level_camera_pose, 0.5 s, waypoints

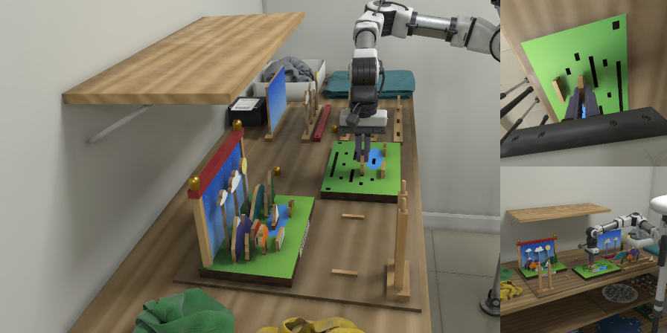R 238 553 1086, 0 100 0, -96 0 27, 7. Base. Camera 635, -4 45 89, 100 9 0
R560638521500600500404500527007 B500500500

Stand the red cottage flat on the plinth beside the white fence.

R560641521500600499404500526000
